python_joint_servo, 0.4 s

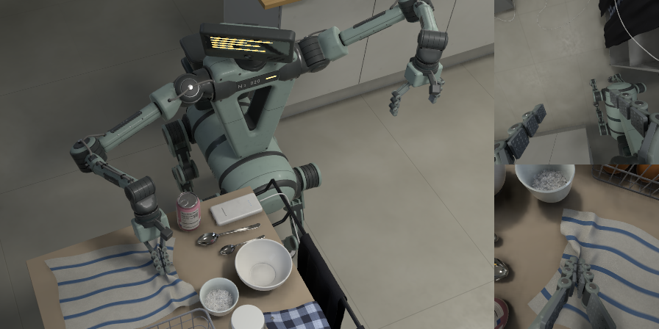R joints 51 75 -26 99 79 -94 11, 562 -470 863, 40 3 -92, 8 -100 0, 2. L joints 152 51 -122 88 -54 111 -147, 470 318 1070, 0 0 -100, 0 -100 0, 116. Torso joints 225. Camera 1522 -692 2458, -58 28 -77, 40 91 2
right.servo_j([0.896, 1.301, -0.454, 1.729, 1.376, -1.643, 0.200])
right.gripper.move(0.002)
left.servo_j([2.654, 0.889, -2.127, 1.538, -0.948, 1.930, -2.565])
left.gripper.move(0.116)
torso.move(0.225)

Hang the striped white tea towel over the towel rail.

right.servo_j([1.128, 1.224, -0.456, 1.643, 1.354, -1.842, 0.214])
right.gripper.move(0.000)
left.servo_j([2.654, 0.890, -2.128, 1.540, -0.949, 1.929, -2.564])
